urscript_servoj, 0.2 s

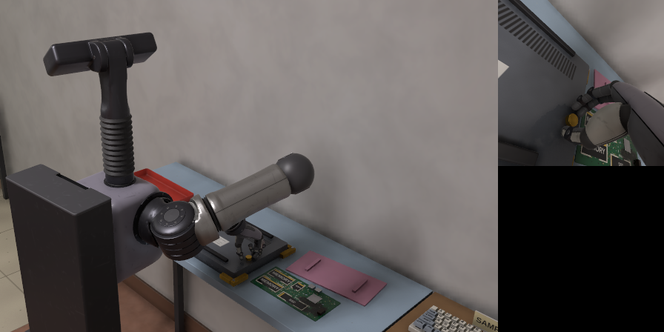R joints 114 29 46 130 53 74 -47, 419 -73 45, -1 0 -100, 91 -40 -1, 25, tips 13 20 104, 20 58 105, 6 58 106, -9 34 55. Torso joints 744. Base. Camera -711 -957 991, 71 56 -43, 63 -78 3
servoj([1.9910, 0.5102, 0.7942, 2.2626, 0.9301, 1.2902, -0.8253])
rq_move(175)
set_thumb([0.013, 0.020, 0.104])
set_index([0.020, 0.058, 0.105])
set_middle([0.006, 0.058, 0.106])
set_ring([-0.009, 0.034, 0.055])
set_torso([0.744])
set_base([0.000, 0.000, 0.0000])

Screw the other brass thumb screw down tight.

servoj([2.1008, 0.6788, 0.6141, 2.3237, 0.6189, 0.8529, -1.2934])
rq_move(174)
set_thumb([0.013, 0.021, 0.104])
set_middle([0.006, 0.059, 0.106])
set_torso([0.745])
